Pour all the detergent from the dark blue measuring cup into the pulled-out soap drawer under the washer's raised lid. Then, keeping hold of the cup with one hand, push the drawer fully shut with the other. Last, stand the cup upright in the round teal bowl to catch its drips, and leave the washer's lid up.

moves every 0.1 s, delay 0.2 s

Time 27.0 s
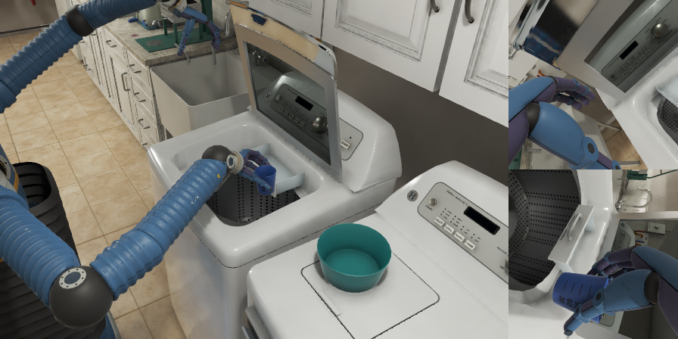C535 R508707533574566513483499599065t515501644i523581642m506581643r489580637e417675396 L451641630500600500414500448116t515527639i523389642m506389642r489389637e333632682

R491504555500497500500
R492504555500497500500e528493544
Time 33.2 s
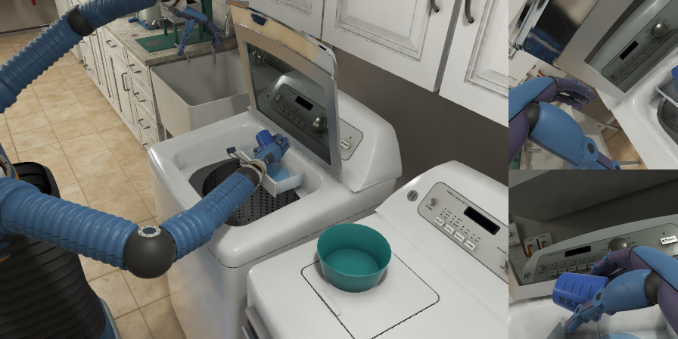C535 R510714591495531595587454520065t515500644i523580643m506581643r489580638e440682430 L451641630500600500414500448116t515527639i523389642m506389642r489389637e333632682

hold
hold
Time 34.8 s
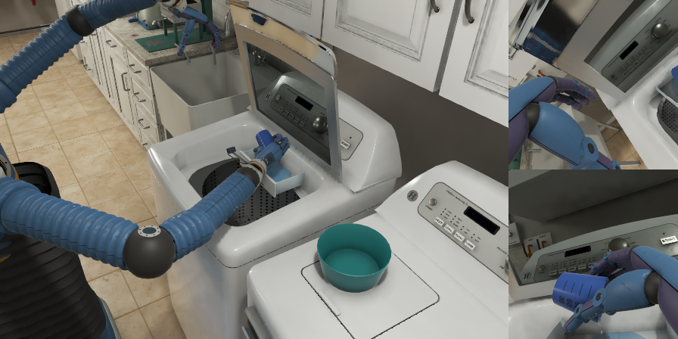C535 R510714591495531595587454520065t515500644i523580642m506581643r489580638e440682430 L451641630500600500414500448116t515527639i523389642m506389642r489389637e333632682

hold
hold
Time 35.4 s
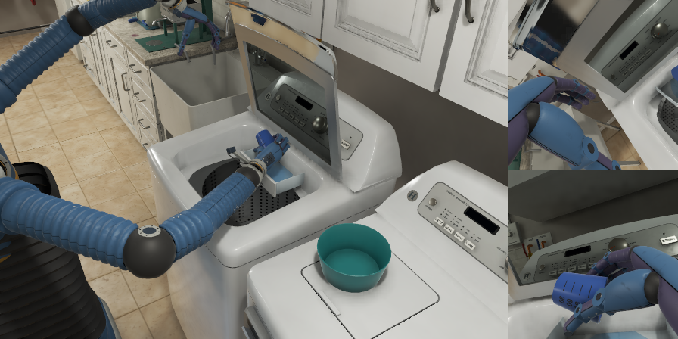C535 R510714591495531595587454520065t515500644i523580643m506581643r489580638e440682430 L451641630500600500414500448116t515527639i523389642m506389642r489389637e333632682

hold
hold
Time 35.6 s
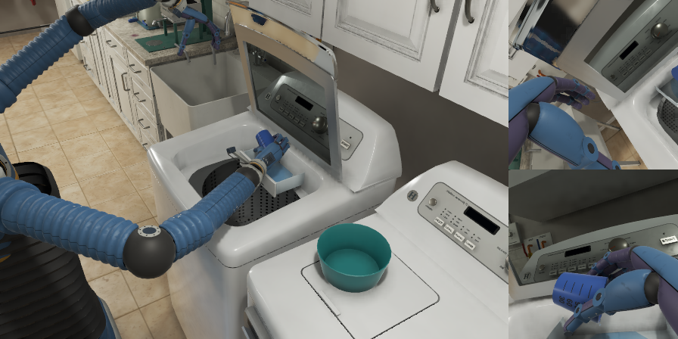C535 R510714591495531595587454520065t515500644i523580642m506581643r489580638e440682430 L451641630500600500414500448116t515527639i523389642m506389642r489389637e333632682

hold
hold
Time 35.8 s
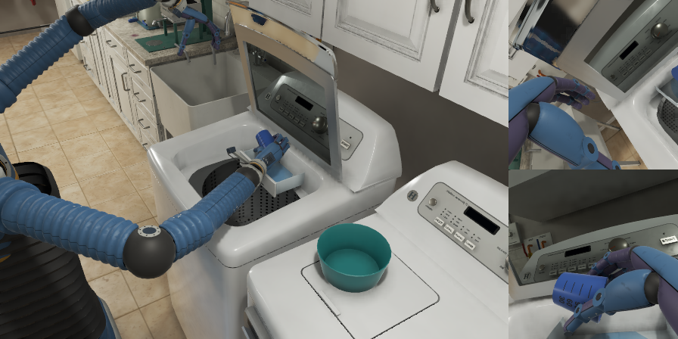C535 R510714591495531595587454520065t515500644i523580642m506581643r489580638e440682430 L451641630500600500414500448116t515527639i523389642m506389642r489389637e333632682

hold
hold
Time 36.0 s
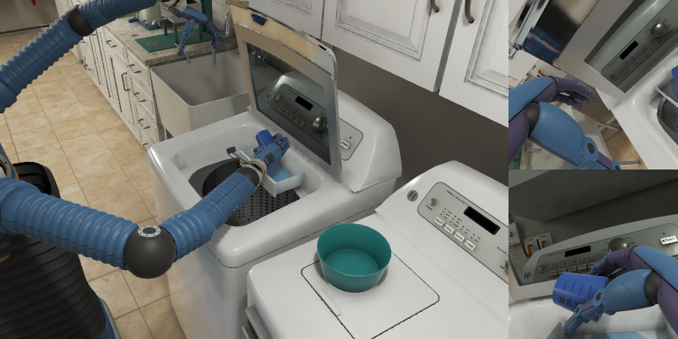C535 R510714591495531595587454520065t515500644i523580642m506581643r489580638e440682430 L451641630500600500414500448116t515527639i523389642m506389642r489389637e333632682

hold
hold
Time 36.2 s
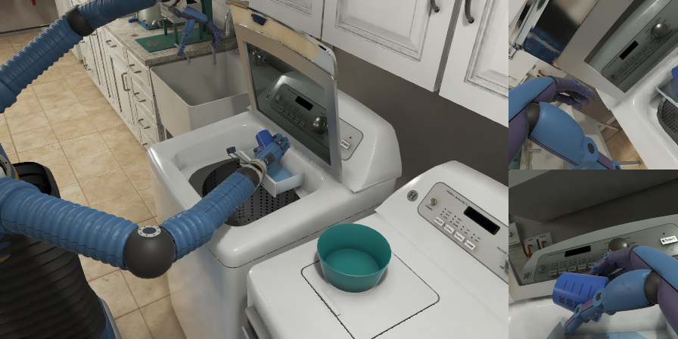C535 R510714591495531595587454520065t515500644i523580642m506581643r489580638e440682430 L451641630500600500414500448116t515527639i523389642m506389642r489389637e333632682

Rt501515502i499488499m500492498r501496500
hold
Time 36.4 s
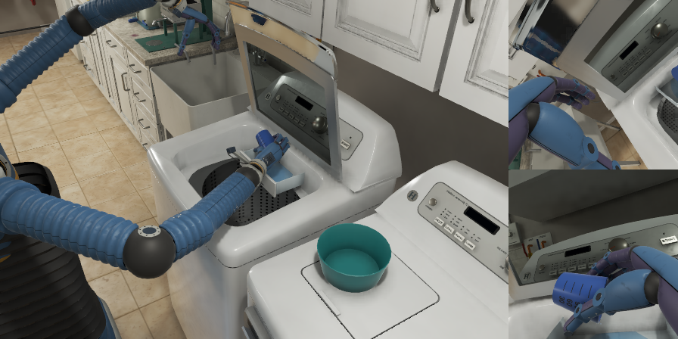C535 R510714591495531595587454520065t515500644i523580643m506581643r489580638e440682430 L451641630500600500414500448116t515527639i523389642m506389642r489389637e333632682

hold
hold
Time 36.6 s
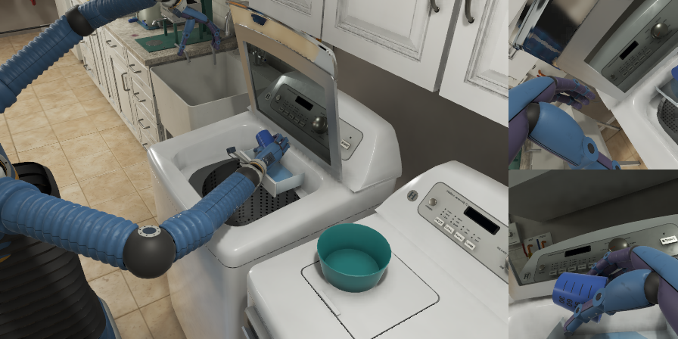C535 R510714591495531595587454520066t515500644i523580643m506581643r489580638e440682430 L451641630500600500414500448116t515527639i523389642m506389642r489389637e333632682

hold
hold
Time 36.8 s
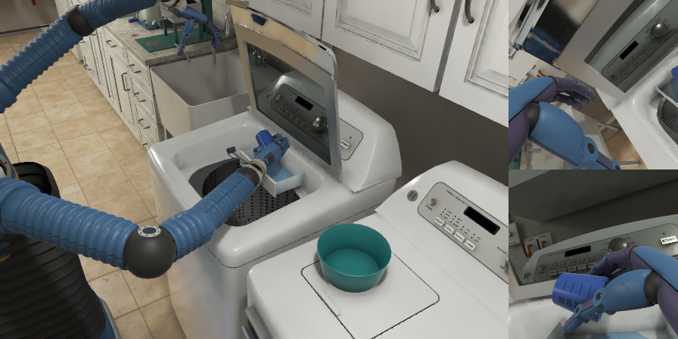C535 R510714591495531595587454520066t515499643i523580643m506581643r490580638e440682430 L451641630500600500414500448116t515527639i523389642m506389642r489389637e333632682

hold
hold
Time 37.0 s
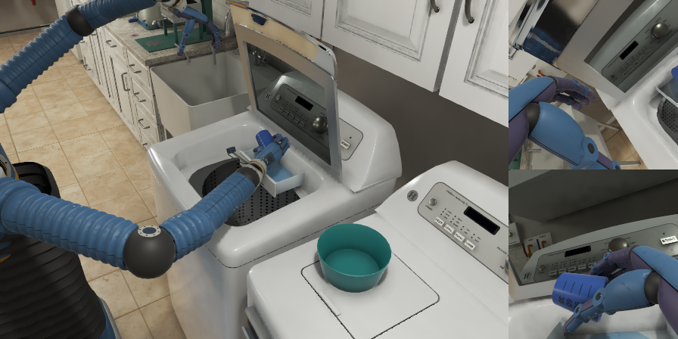C535 R510714591495531595587454520066t515499643i523580643m506581643r490580638e440682430 L451641630500600500414500448116t515527639i523389642m506389642r489389637e333632682

hold
hold
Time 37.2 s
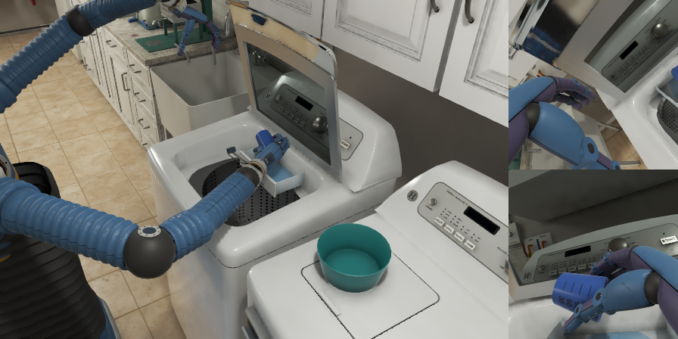C535 R510714591495531595587454520066t515499643i523580643m506581643r490580638e440682430 L451641630500600500414500448116t515527639i523389642m506389642r489389637e333632682

hold
R497497502497499498500
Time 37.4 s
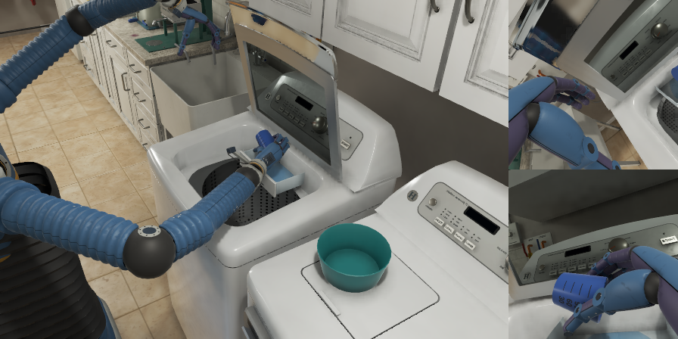C535 R510714591495531595587454520066t515499643i523580643m506581643r490580638e440682430 L451641630500600500414500448116t515527639i523389642m506389642r489389637e333632682

R497497503494498497500
R496497504490497495500
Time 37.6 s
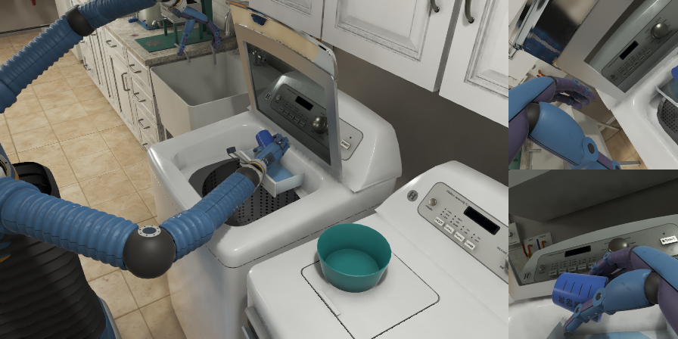C535 R510714591495531595587454520066t515499643i523580643m506581643r490580638e440682430 L451641630500600500414500448116t515527639i523389642m506389642r489389637e333632682

R495497505486495493500
R495496507485494491500
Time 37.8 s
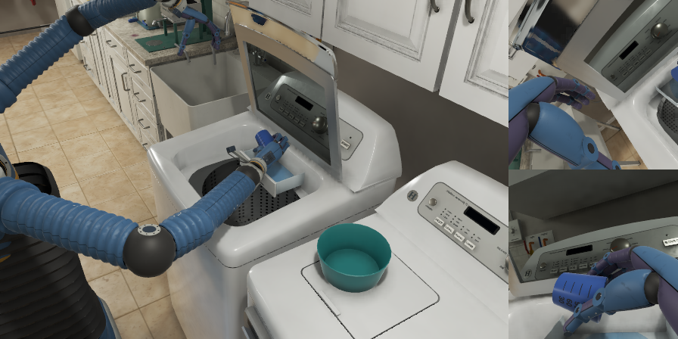C535 R509714591494535593585453523066t515499643i523580643m506581643r490580638e440680430 L451641630500600500414500448116t515527639i523389642m506389642r489389637e333632682

R495497507484493490500
R493498506484493490500
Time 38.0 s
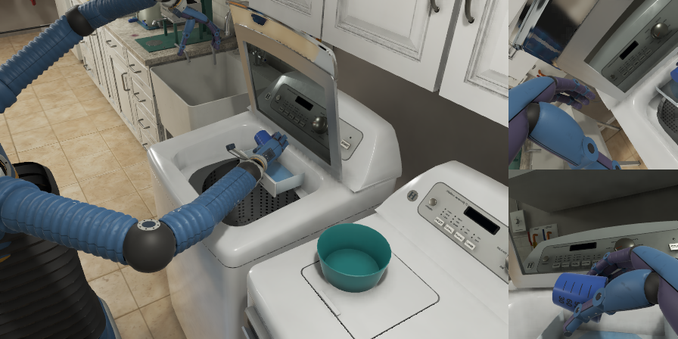C535 R509715592493544590582452530066t515499643i523580643m506581643r490580638e440677431 L451641630500600500414500448116t515527639i523389642m506389642r489389637e333632682

R493497506485493490500e503527505
R493497506486492490500e504535506
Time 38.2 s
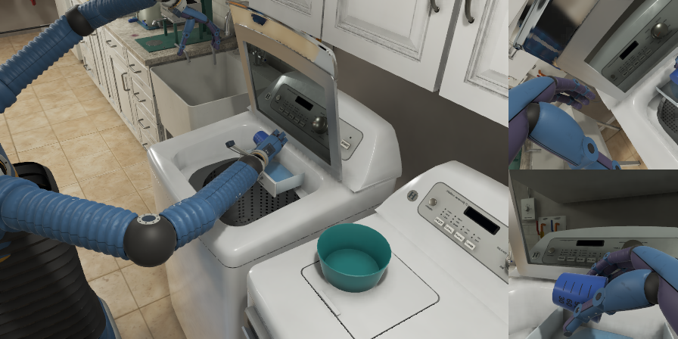C535 R508715593492554584577450540066t515499643i523580643m506581643r490580638e441675432 L451641630500600500414500448116t515527639i523389642m506389642r489389637e333632682

R494500503486493490500e504524508
R492496505487492489500e504505510
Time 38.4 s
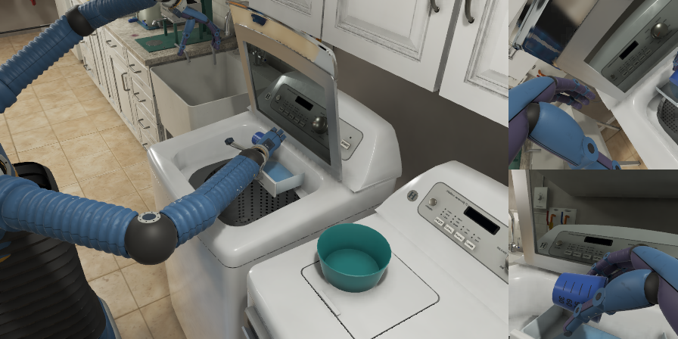C535 R507715594492564577571449549066t515499643i523580643m506581643r490580638e441677433 L451641630500600500414500448116t515527639i523389642m506389642r489389637e333632682

R492495505487492488500
R492494504487492488500
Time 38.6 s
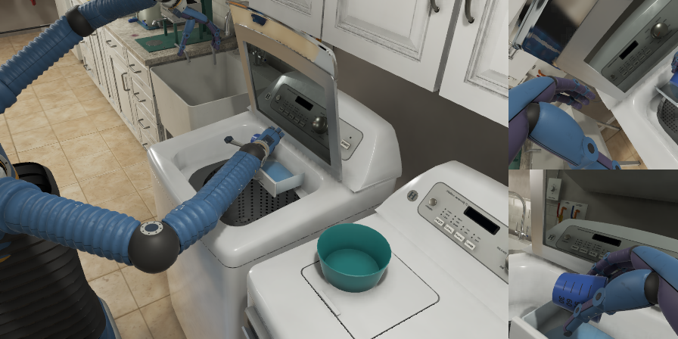C535 R507717594493572569564450558066t515499643i523580643m506581643r490580638e442682434 L451642630500600500414500448116t515527639i523389642m506389642r489389637e333633682

R493493503487492488500
R493490502487492488500
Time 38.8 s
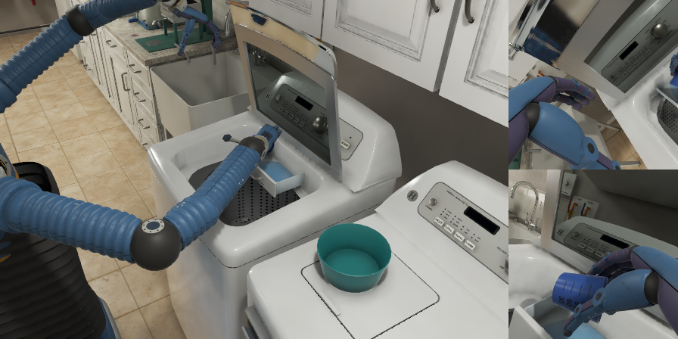C535 R506716595496578562557451566066t515499643i523580643m506581643r490580638e442681436 L451641630500600500414500448116t515527639i523389642m506389642r489389637e333632682

R494487501488492487500 L499499499
R496483497488493487500 L500503496501503499500
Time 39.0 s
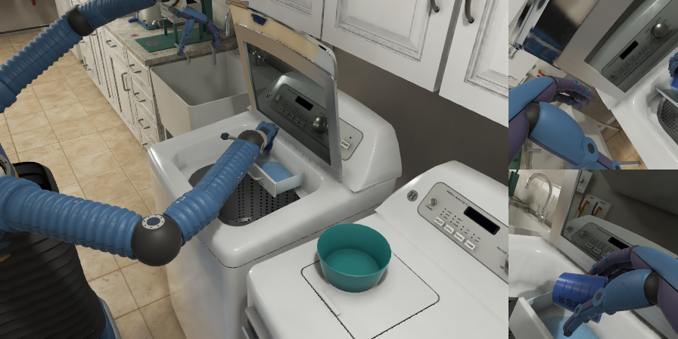C535 R505716595499584554548453574066t515499643i523580643m506581643r490580638e443680437 L451641630500600500414500448116t515527639i523389642m506389642r489389637e333632682

R499482489488494487500e500485502 L502509492503507499500
R505480476488497487500e496482493 L505515487505511498500
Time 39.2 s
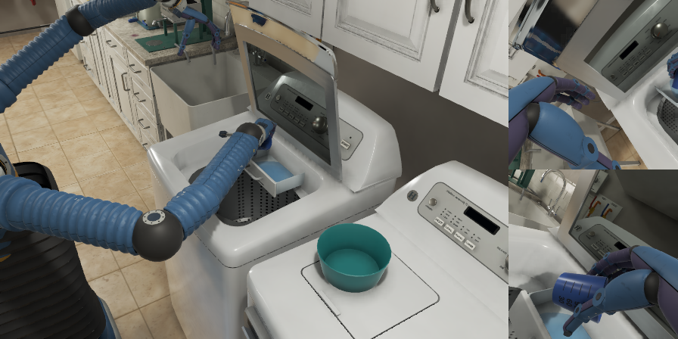C535 R504714594505588547539455580066t515499643i523580643m506581643r490580638e443677439 L451642630500600500414500448116t515527639i523389642m506389642r489389637e333632682

R511480463489499489500e493488485 L508521483507514498500
R516477455491501491500e490491479 L509522480508516497500
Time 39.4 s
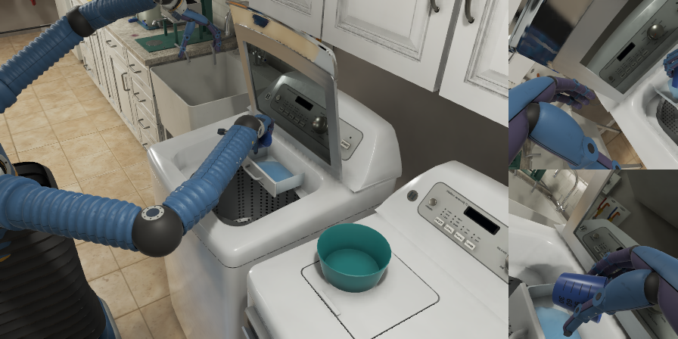C535 R504711592511591539532459586066t515499643i523580643m506581643r490580638e443674439 L452643628501600502412502452116t515527639i523389642m506389642r489388637e334634682

R517481452493503493500e489494477 L510526480508517497500
R518483453493504494500e489495478 L510526481507518497500
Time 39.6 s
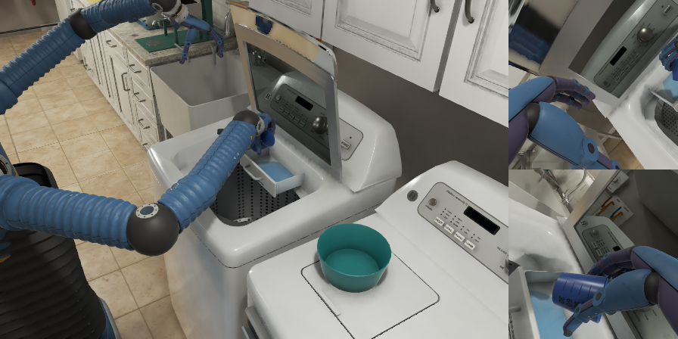C535 R506708587517593534528463588066t515499643i523580643m506581643r490580638e441671435 L454647626502600505409504459116t515527639i523389642m506389642r489388637e335636682

R518482454493504494500e489497479 L510526481507518497500
R518480454493504494500e489496480 L509526481508517497500
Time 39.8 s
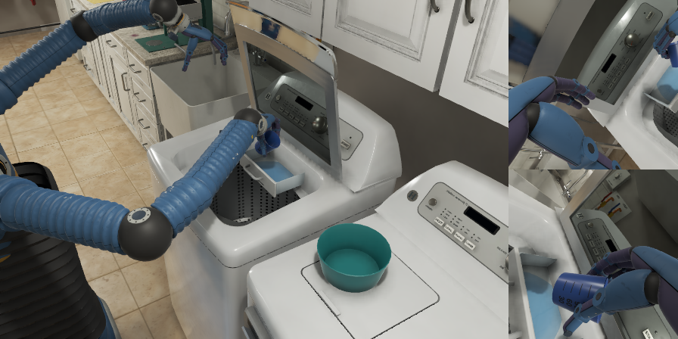C535 R512703574524593527527467590066t515499643i523580643m506581643r490580639e439669429 L457654621506599513404509474116t515527639i523389642m506389642r489388637e337638682

R518481453494504494500e490498482 L509526480508517497500
R518481453494504494500e490498483 L508525480507517497500
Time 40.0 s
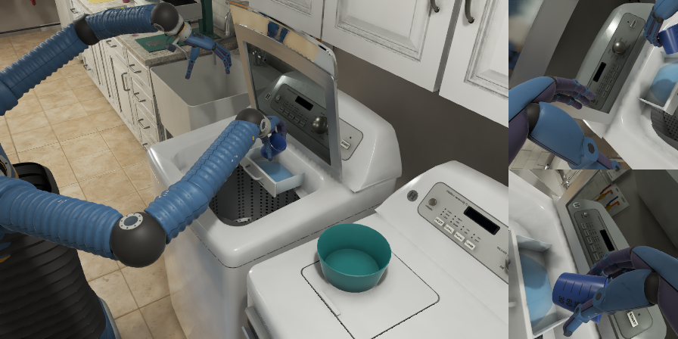C535 R516700564529593522529470591066t515499643i523580643m506581643r490580639e436668424 L460659617509598517402512487116t515527639i523389642m506389642r489388637e338642682

R518484452493504494500e489500482 L509527480507517498500
R518483453493504494500e489500483 L509526481508518498500
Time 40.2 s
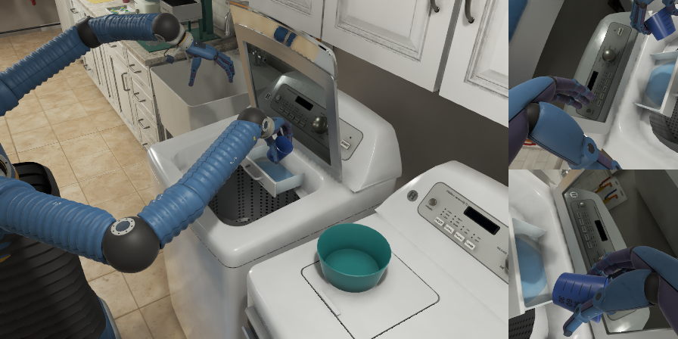C535 R521696554534593517530472591066t515499643i523580643m506581643r490580639e433667419 L462665613514597522401514500116t515527639i523389642m506389642r489388637e340644682

R519484453493504493500e490500485 L509525481508518497500
R518487453493504493500e490503485 L509528481507517497500
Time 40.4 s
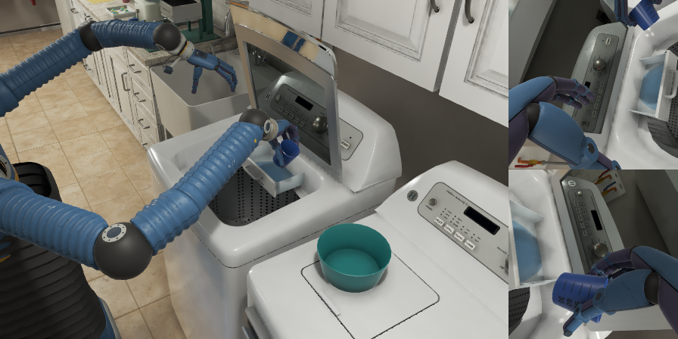C535 R524694546537592513531475592066t515499643i523580643m506581643r490580639e431667415 L464669610517595524402515510116t515527639i523389642m506389642r489388637e342648681

R518487452494504494500e490503485 L509526481507517497500
R519488451494504494500e490502486 L509525481508517497500
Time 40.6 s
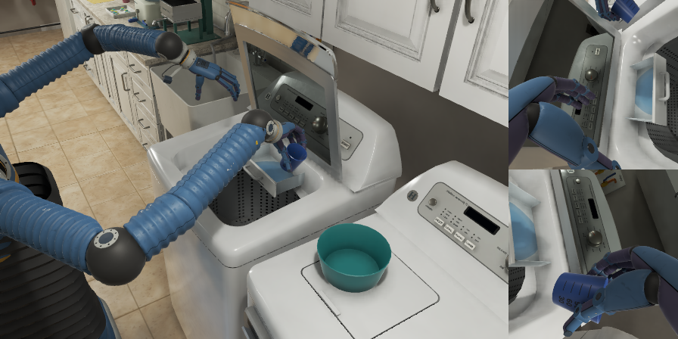C535 R529691533543590506533478592066t515499643i523580643m506581643r490580639e428667411 L467677605523593529405515527116t515527639i523389642m506389642r489388637e344651681

R519490451493504493500e491501488 L509526481508517497500
R519494451493504493500 L509528481507518497500
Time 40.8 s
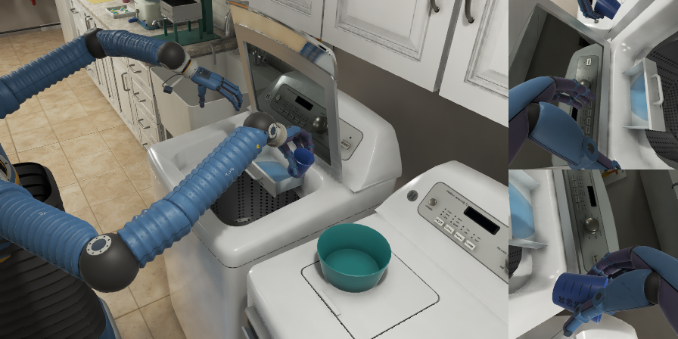C535 R534688522547588501535481592066t515499643i523580643m506581643r490580639e426667407 L470682601528591530409515539116t515527639i523389642m506389642r489388637e346654680

R519493452493504493500 L510525482507518497500
R519495451493504494500 L510529481508517497500e513516490
